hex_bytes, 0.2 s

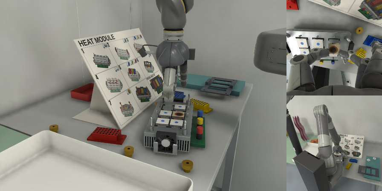R 88 271 715, 1 100 2, 23 -2 97, 26, tips 0 -27 158, 30 114 165, 0 23 160, -30 115 164. Base. Camera 361, 0 35 94, 100 0 0

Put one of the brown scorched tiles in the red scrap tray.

82F82867F8007FE80EECE800800800800800800800800800800800800800800800
